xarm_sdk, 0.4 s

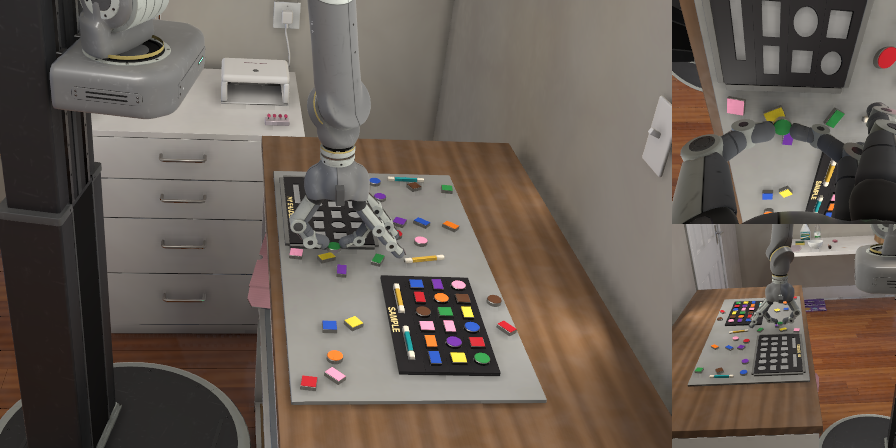R 450 -60 43, 6 1 -100, 98 19 6, 17, tips 0 -23 158, 30 112 167, 0 17 160, -30 113 167. Base. Camera 517 -1406 899, -4 86 -52, 99 10 8
arm.set_servo_cartesian([450.5, -60.1, 42.5, 176.7, 0.0, 101.1])
arm.set_gripper_position(95)
arm.move_thumb(0.0, -23.2, 158.2)
arm.move_index(30.3, 111.7, 167.3)
arm.move_middle(0.0, 17.2, 160.5)
arm.move_ring(-30.3, 112.7, 167.0)
base.move(0.0, 0.0, 0.0)

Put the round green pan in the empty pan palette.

arm.set_servo_cartesian([485.4, 10.8, 38.6, 176.6, -0.1, 101.1])
arm.set_gripper_position(11)
arm.move_thumb(0.0, -20.6, 156.7)
arm.move_index(30.3, 107.9, 169.9)
arm.move_middle(0.0, 12.4, 158.4)
arm.move_ring(-30.3, 115.9, 164.0)
